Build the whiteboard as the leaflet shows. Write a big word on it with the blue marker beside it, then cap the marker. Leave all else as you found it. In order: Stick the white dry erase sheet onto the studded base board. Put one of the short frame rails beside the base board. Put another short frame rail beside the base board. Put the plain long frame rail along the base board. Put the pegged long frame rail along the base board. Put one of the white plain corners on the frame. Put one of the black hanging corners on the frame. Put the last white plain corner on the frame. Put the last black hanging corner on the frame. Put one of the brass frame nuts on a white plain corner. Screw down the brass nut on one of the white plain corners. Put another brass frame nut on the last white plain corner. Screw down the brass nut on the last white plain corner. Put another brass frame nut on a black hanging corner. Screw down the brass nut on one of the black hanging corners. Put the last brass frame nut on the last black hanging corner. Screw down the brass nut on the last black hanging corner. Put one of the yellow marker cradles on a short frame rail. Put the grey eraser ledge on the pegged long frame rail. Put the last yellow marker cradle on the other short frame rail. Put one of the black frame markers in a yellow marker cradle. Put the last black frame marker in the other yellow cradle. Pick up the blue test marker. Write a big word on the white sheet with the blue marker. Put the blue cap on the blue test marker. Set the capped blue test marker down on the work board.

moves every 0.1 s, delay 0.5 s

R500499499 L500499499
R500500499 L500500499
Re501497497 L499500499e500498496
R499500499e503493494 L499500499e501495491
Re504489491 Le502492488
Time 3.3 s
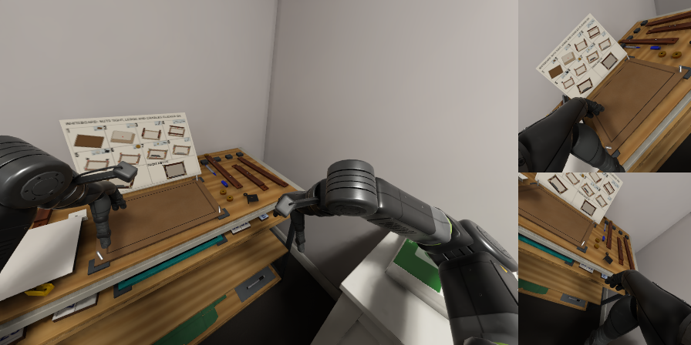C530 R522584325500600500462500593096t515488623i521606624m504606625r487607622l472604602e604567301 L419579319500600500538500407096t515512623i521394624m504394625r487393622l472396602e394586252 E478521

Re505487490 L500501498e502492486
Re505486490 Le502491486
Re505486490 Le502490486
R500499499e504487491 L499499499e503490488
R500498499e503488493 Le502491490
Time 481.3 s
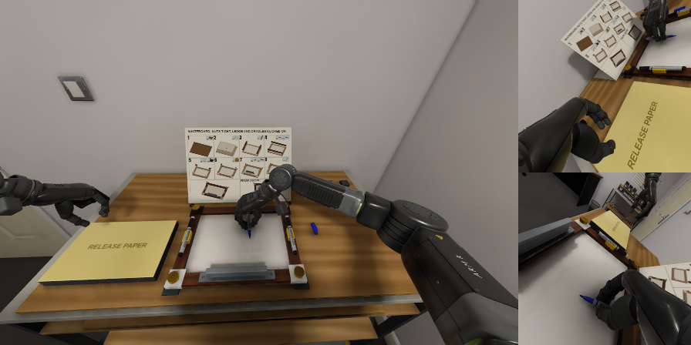C536 R490622342500600500400500495006t515536624i525557626m506558625r490541557l479540552e580576306 L381598329500600500451500413026t515474624i523433625m506432625r490460566l479461559e362550232 E492530

R462494479517500501500
R461494479518500501500
R462494479519500501500
R464495480518500501500e469501505
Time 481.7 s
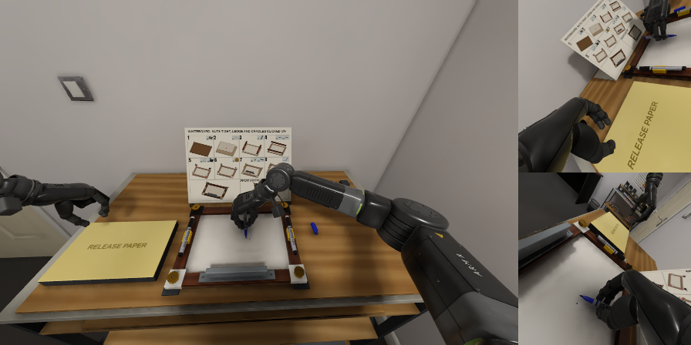C536 R484618340499599510400500495006t515536624i525557626m506558625r490542556l478541551e578574307 L381597329500600500451500413026t515474624i523433625m506432625r490460566l479461559e362550232 E492530

R466495481516500502500e469503504
R474496486513500501500
R484497491508500501500
R493497496504500501500
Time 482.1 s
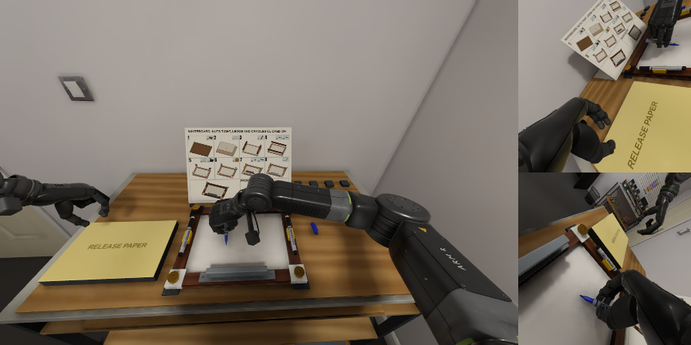C536 R470616334499595531400500495006t515536624i525557626m506558625r490543556l478542551e571574309 L381598329500600500451500413026t515474624i523433625m506432625r490460566l479461559e362550232 E492530

hold
hold
hold
Rt503522491i496488495
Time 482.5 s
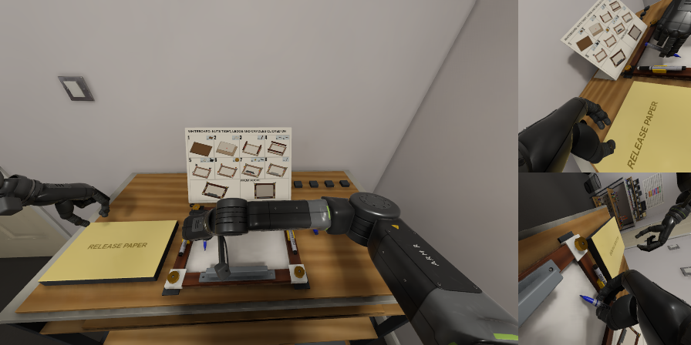C536 R456614327498586551400500496006t515536624i525557626m506558625r490543556l478542551e559574311 L381598329500600500451500413026t515474624i523433625m506432625r490460566l479461559e363550232 E492530

R500499499500499500500
R498500498
R498502498
R499505498500500499500
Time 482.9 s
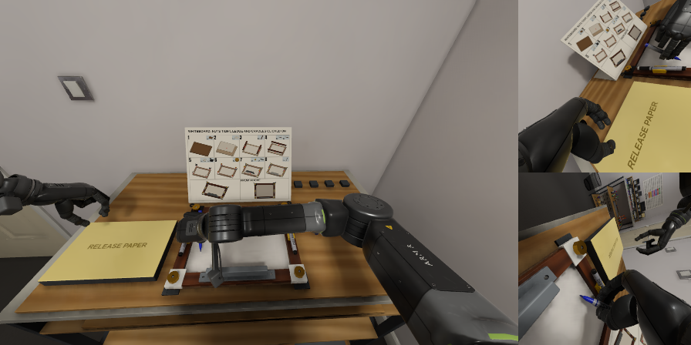C536 R454614326497584554400499496006t515536624i525557626m506558625r490543556l478542551e557575311 L381597329500600500451500413026t515474624i523433625m506432625r490460566l479461559e362550232 E492530

R501505502
R501502509
R501499519
R500498530
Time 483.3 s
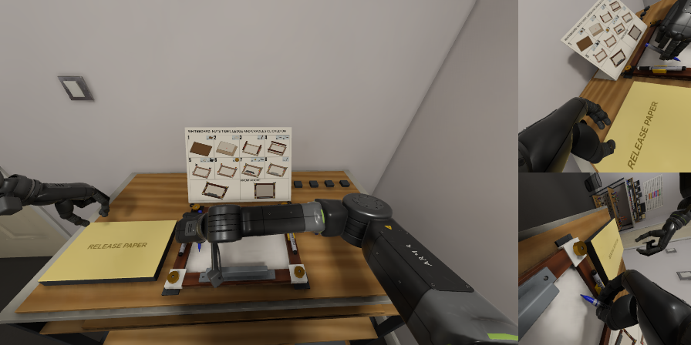C536 R453614326497584554400499495006t515536624i523557626m506557625r490543556l478542551e557575311 L381597329500600500451500413026t515474624i523433625m506432625r490460566l479461559e362550232 E492530

R499499536
R499499538
R499498533
R500498524
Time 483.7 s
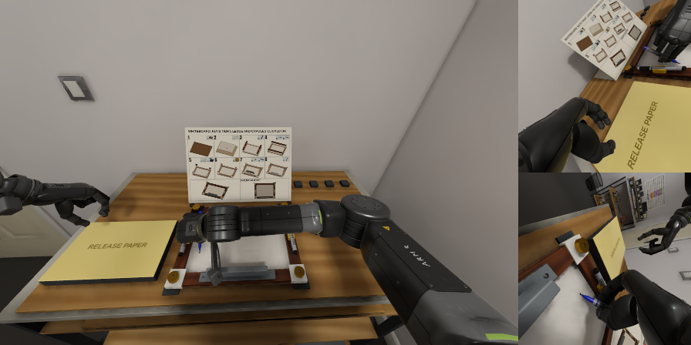C536 R453616328498584554400501495006t515536624i523557626m506557625r490543556l478542551e556576311 L381597329500600500451500413026t515474624i523433625m506432625r490460566l479461559e363550232 E492530

R500497513e497494501
R501494505
R501493495
R502495483
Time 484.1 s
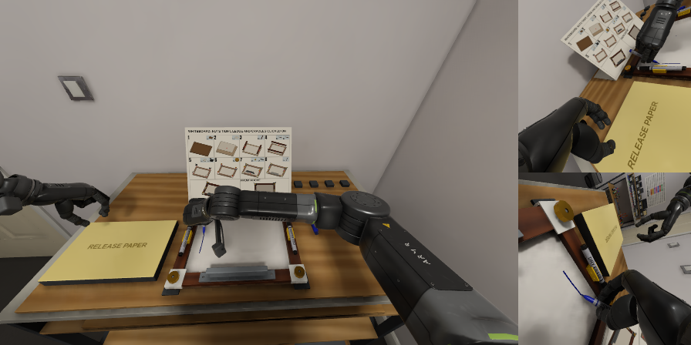C536 R452616344498584554400501495006t515536624i523557626m506557625r490543556l478542551e555574311 L381597329500600500451500413026t515474624i523433625m506432625r490460566l479461559e363550232 E492530

R502497474
R503499471
R502501478
R501504489
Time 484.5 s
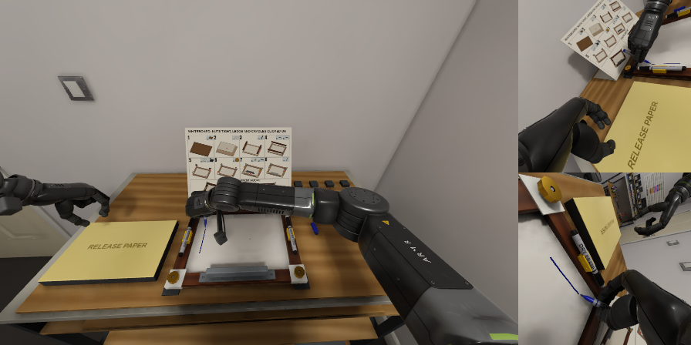C536 R452615348497584554400501495006t515536624i523557626m506557625r490543556l478542551e554571312 L381597329500600500451500413026t515474624i523433625m506432625r490460566l479461559e363550232 E492530

R506505497500500500500t502522491i499488495
R514502500
R522500500
R524499500
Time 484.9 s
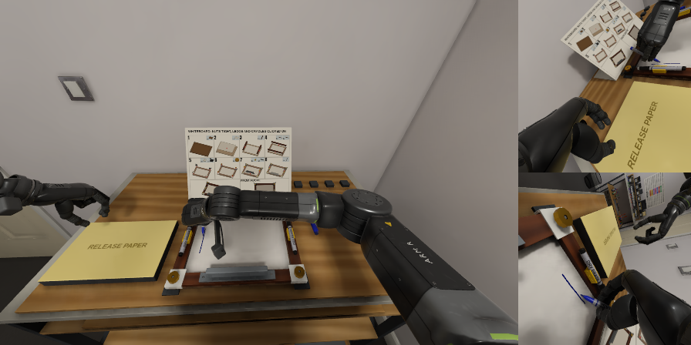C536 R453614338497584555400500495006t515536624i523557626m506557625r490543556l478542551e556573311 L381597329500600500451500413026t515474624i523433625m506432625r490460566l479461559e362550232 E492530

R518497500
R509494500
R503493493
R501495483
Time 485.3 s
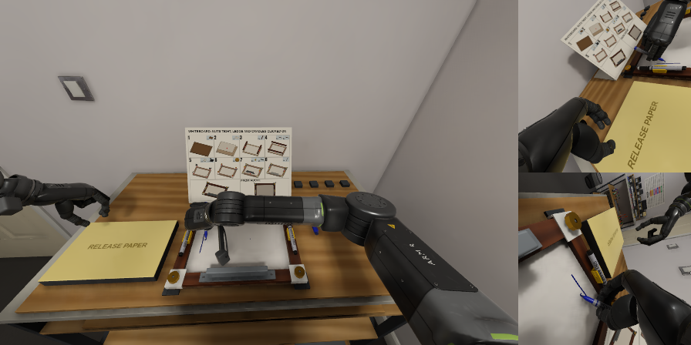C536 R457616338497584555400500495006t514536624i524557625m506557625r490543556l478542551e561574311 L381598329500600500451500413026t515474624i523433625m506432625r490460566l479461559e363550232 E492530

R502498474e500501500
R503499472e500502499
R502501478e499503499
R501504488
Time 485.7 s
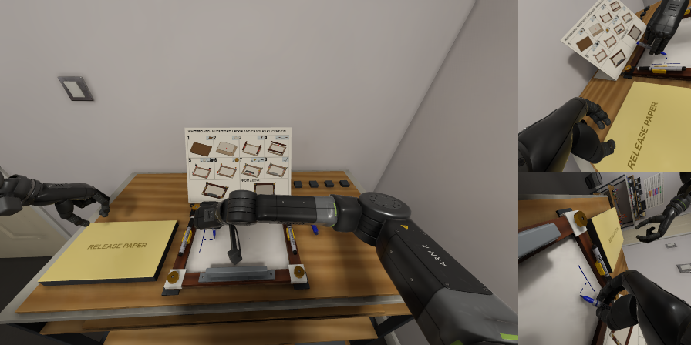C536 R462615338497584555400500495006t514536624i524557625m506557625r490543556l478542551e565574310 L381597329500600500451500413026t515474624i523433625m506432625r490460566l479461559e362550232 E492530

R500505499
R500502509
R500500519
R500499529
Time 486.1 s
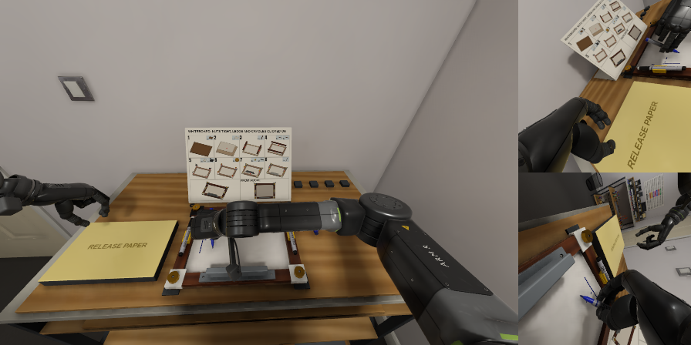C536 R462614328497584555400500495006t514536624i524556625m506557625r490543556l478542551e566574310 L381598329500600500451500413026t515474624i523433625m506432625r490460566l479461559e362550232 E492530

R500498537
R499498539
R499499534
R500499524
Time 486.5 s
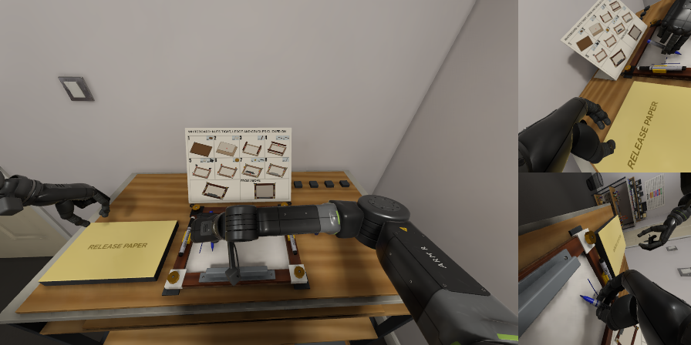C536 R462616330497584554400500495006t514536624i524556625m506558625r490543556l478542551e565575310 L381598329500600500451500413026t515474624i523433625m506432625r490460566l479461559e362550232 E492530

R501496514
R501493505
R501493500
hold
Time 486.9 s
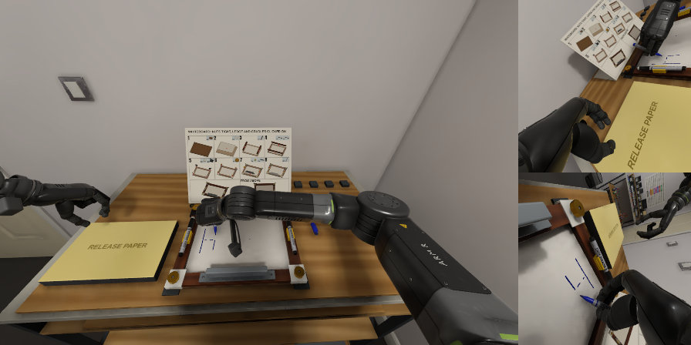C536 R461616344498584554400501495006t514536624i524556625m506558625r490543556l478542551e564573311 L381598329500600500451500413026t515474624i523433625m506432625r490460566l479461559e362550232 E492530

R501498499
hold
hold
R493499488
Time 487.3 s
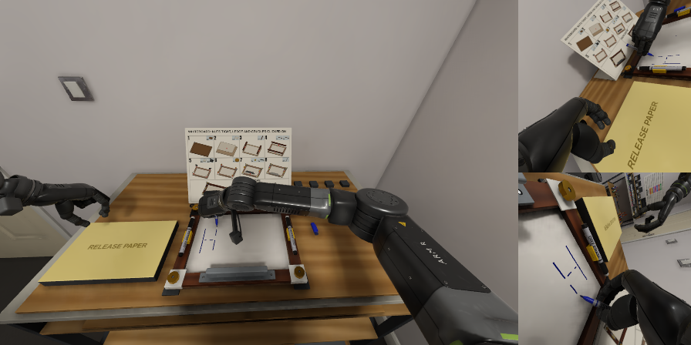C536 R461615349497584554400500494006t514536624i524556625m506558625r490543556l478542551e563571311 L381598329500600500451500413026t515474624i523433625m506432625r490460566l479461559e362550232 E492530

R484499476e487500501
R479499469
R481499472
R489503482
R498505493
R510504500
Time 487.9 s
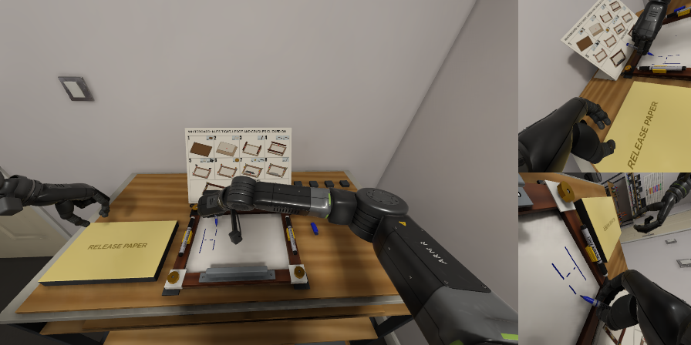C536 R459615346497584554400500494006t514536624i524556625m506558625r490543556l478542551e560572311 L381598329500600500451500413026t515474624i523433625m506432625r490460566l479461559e362550232 E492530

R519501501
R523499500
R522498500
R514495500
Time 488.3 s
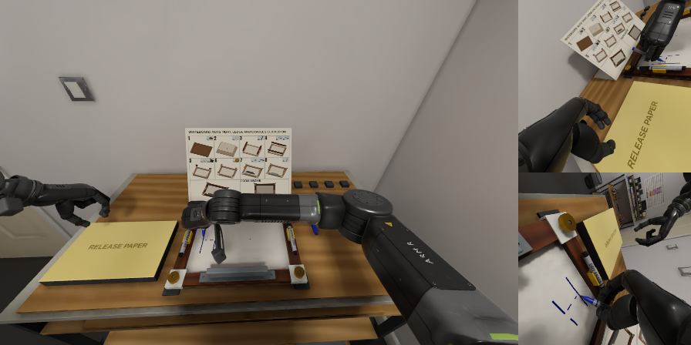C535 R453616338497584554400500495006t514536624i524556625m506558625r490543556l478542551e556573312 L381598329500600500451500413026t515474624i523433625m506432625r490460566l479461559e363550232 E492530

R506493498
R502494488
R501496478
R502498472
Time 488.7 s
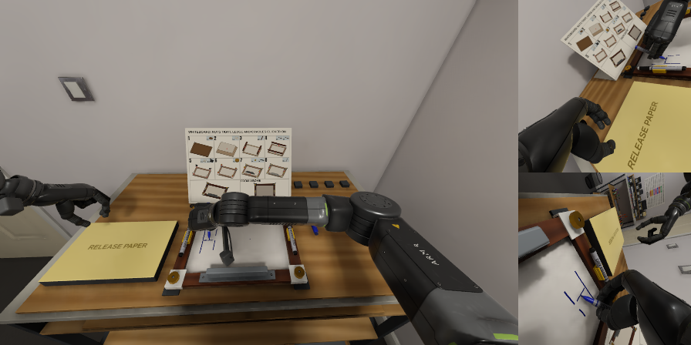C536 R459617338497584555400500495006t514536624i524556625m506558625r490543556l478542551e564574311 L381598329500600500451500413026t515474624i523433625m506432625r490460566l479461559e362550232 E492530

R502499473
R502503483
R501506495
R501505505e499499501
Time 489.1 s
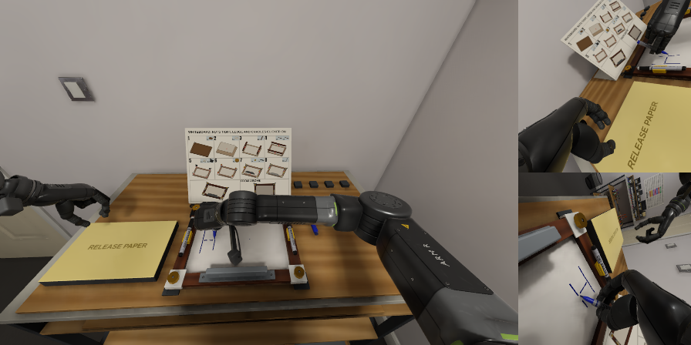C536 R462615335497584554400500494006t514536624i524556625m506558625r490543556l478542551e566574310 L381598329500600500451500413026t515474624i523433625m506432625r490460566l479461559e363550232 E492530

R500501513e499495502
R500498524e499493502
R499498534e497493502
R499499539t504523491e496493502
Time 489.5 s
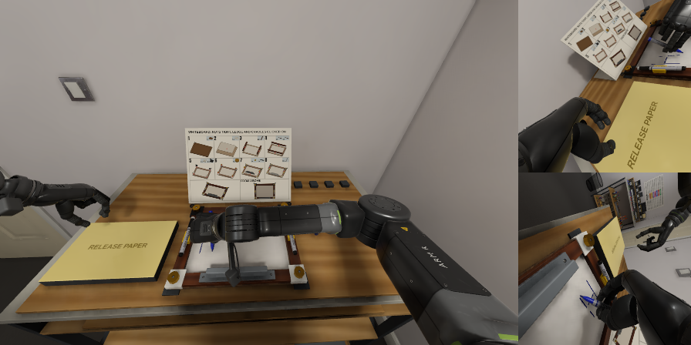C535 R462615327497584555400500495006t514536624i524556625m506558625r490543556l478542551e566575310 L381598329500600500451500413026t515474624i523433625m506432625r490460566l479461559e362550232 E492530

R499499537
R500499529
R501498519
R501495509
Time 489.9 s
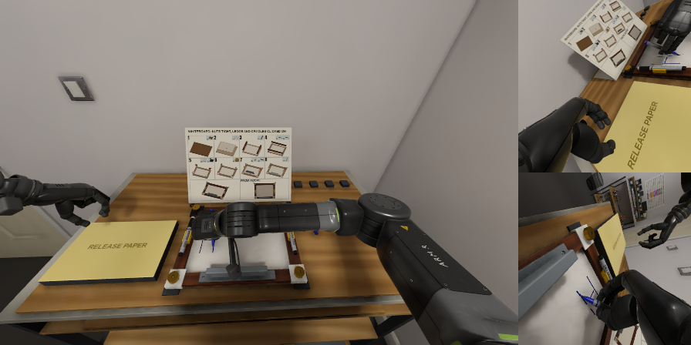C536 R462616334498584554400501495006t514536624i524556625m506558625r490543556l478542551e565573311 L381598329500600500451500413026t515474624i523433625m506432625r490460566l479461559e362550232 E492530

R502492500
R508493487
R516496475
R523499463
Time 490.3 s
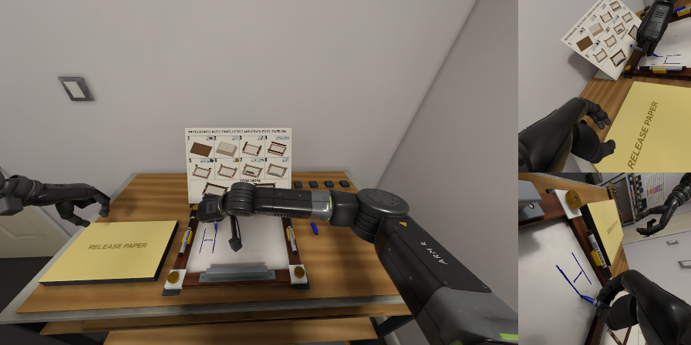C536 R461617347497584554400500495006t515536624i524556625m506558625r490543556l478542551e563572311 L381598329500600500451500413026t515474624i523433625m506432625r490460566l479461559e363550232 E492530

R527499457
R525500460e524503493
R520500467
R512503481
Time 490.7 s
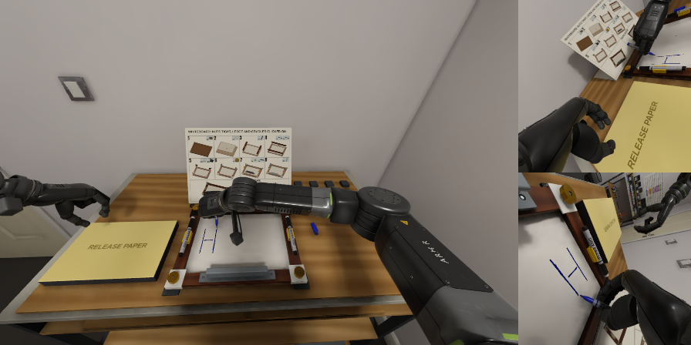C536 R462615347497584554400500494006t515536624i524557625m506558625r490543556l478542551e565571311 L381598329500600500451500413026t515474624i523433625m506432625r490460566l479461559e363550232 E492530

R504506492
R492505498
R483501499
R479499499
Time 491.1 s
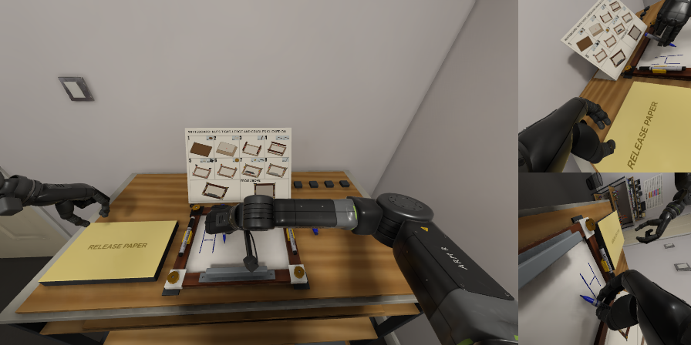C536 R472614332497584555400500494006t515536624i524557625m506558625r490543556l478542551e575573308 L381598329500600500451500413026t515474624i523433625m506432625r490460566l479461559e362550232 E492530

R480498499
R487499504
R496499513
R500499524
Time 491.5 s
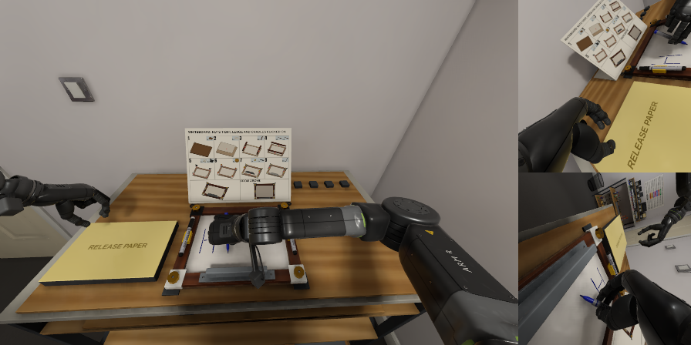C536 R473617327497584555400500495006t515536624i524556625m506558625r490543556l478542551e577575308 L381598329500600500451500413026t515474624i523433625m506432625r490460566l479461559e362550232 E492530

R500498534
R499499538
R499499537e494491504
R500499529
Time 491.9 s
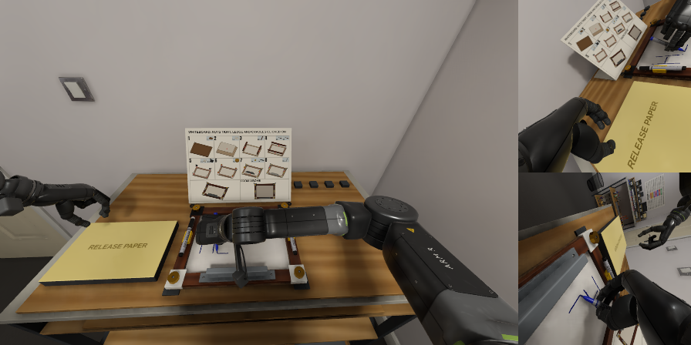C535 R465617328498584554400501495006t515536624i524556625m506558625r490543556l478542551e569575310 L381598329500600500451500413026t515474624i523433625m506432625r490460566l479461559e363550232 E492530

R502498519
R510498509
R518498504
R523499501
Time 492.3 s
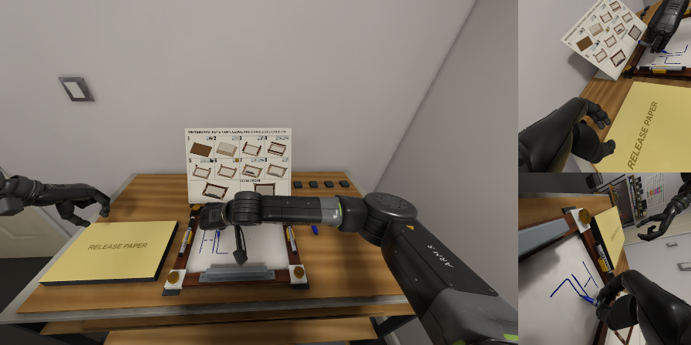C536 R465617342498584554400501495006t515536624i524556625m506558625r490543556l478542551e567572311 L381598329500600500451500413026t515474624i523433625m506432625r490460566l479461559e362550232 E492530

R522499500
R514496499
R504492497
R493493488
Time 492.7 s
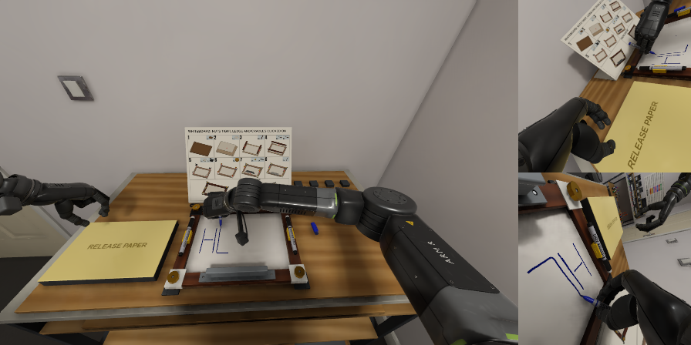C536 R467616349497584554400500494006t515536624i524557625m506558625r490543556l478542551e570570310 L381597329500600500451500413026t515474624i523433625m506432625r490460566l479461559e363550232 E492530

R484497477
R480499471
R481499472
R489502482
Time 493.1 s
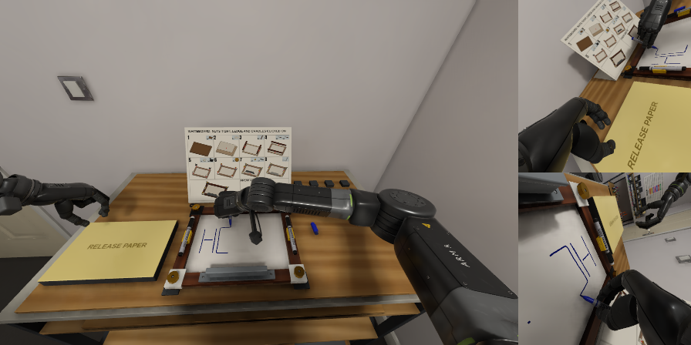C536 R473615350497584555400500494006t515536624i524557625m506558625r490543556l478542551e574570309 L381597329500600500451500413026t515474624i523433625m506432625r490460566l479461559e362550232 E492530

R498506493
R509505499
R516501500e514497497
R520499500e517495497
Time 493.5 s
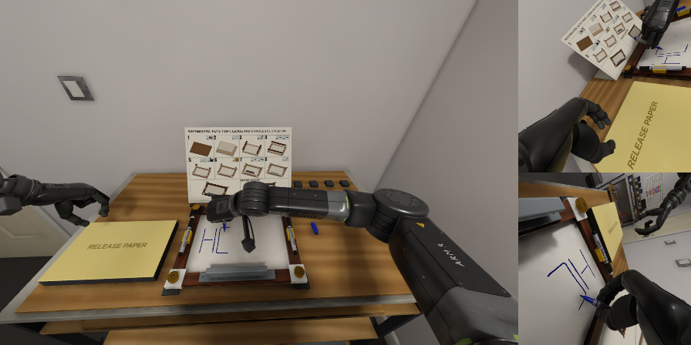C536 R468614342497584554400500494006t515536624i524557625m506558625r490543556l478542551e571571310 L381597329500600500451500413026t515474624i523433625m506432625r490460566l479461559e362550232 E492530

R518498500
R512496500
R505492500
R501493500
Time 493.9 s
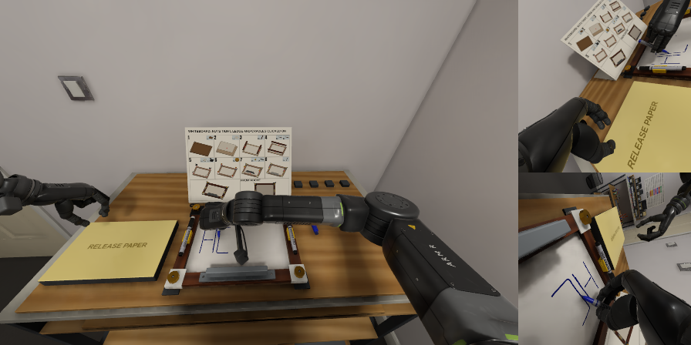C536 R466616338497584554400500495006t515536624i524557625m506558625r490543556l478542551e569573310 L381597329500600500451500413026t515474624i523433625m506432625r490460566l479461559e363550232 E492530

hold
hold
R501499499
hold
